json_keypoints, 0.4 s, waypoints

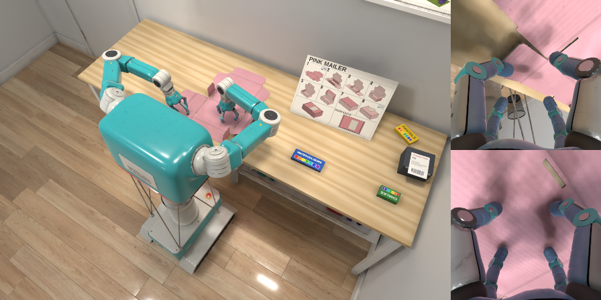R 439 -41 15, 0 0 -100, -100 -7 0, 75, tips 0 -44 123, 44 0 123, 0 44 123, -44 0 123. L 302 155 55, 2 -33 -94, 100 7 0, 75, tips 0 44 123, 28 0 120, 0 -44 123, -44 0 124. Base. Camera -380 -684 1322, 41 34 -84, 58 -82 -5
{"right": {"points": [439.4, -41.1, 135.0, 486.8, -37.7, 14.9, 391.6, -44.2, 15.1], "thumb": [0.0, -44.5, 123.1], "index": [44.5, 0.0, 122.9], "middle": [0.0, 44.4, 123.0], "ring": [-44.5, 0.0, 123.0]}, "left": {"points": [299.1, 195.3, 168.0, 349.4, 158.8, 54.8, 254.4, 151.9, 55.0], "thumb": [0.0, 44.3, 123.2], "index": [28.0, 0.0, 120.0], "middle": [0.0, -44.3, 122.8], "ring": [-43.9, 0.0, 123.7]}, "base": [0.0, 0.0, 0.000]}

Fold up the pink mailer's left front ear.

{"right": {"points": [439.6, -41.2, 122.1, 486.7, -38.3, 1.8, 390.8, -44.8, 2.4], "thumb": [0.0, -44.4, 123.2], "index": [43.3, 0.0, 124.0], "middle": [0.0, 45.1, 123.2], "ring": [-50.8, 0.0, 124.0]}, "left": {"points": [298.2, 218.7, 135.0, 349.6, 163.1, 30.4, 254.4, 156.1, 30.9], "thumb": [0.0, 44.6, 123.5], "index": [43.4, 0.0, 122.8], "middle": [0.0, -44.1, 123.5], "ring": [-44.1, 0.0, 123.7]}, "base": [0.1, 0.0, 0.000]}
